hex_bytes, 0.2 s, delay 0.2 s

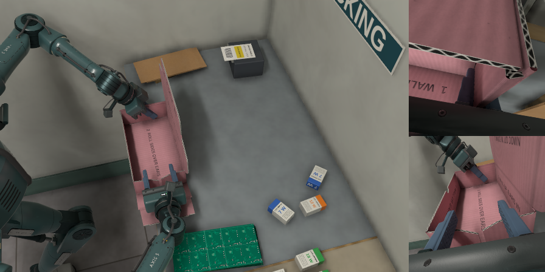R -141 996 628, -25 17 95, 97 -1 26, 65. L -183 1042 889, 52 84 14, -26 0 97, 9. Base. Camera 1821, -1 80 61, 100 1 0

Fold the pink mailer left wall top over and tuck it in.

800800800800800800683803800808800800800EF7800800800
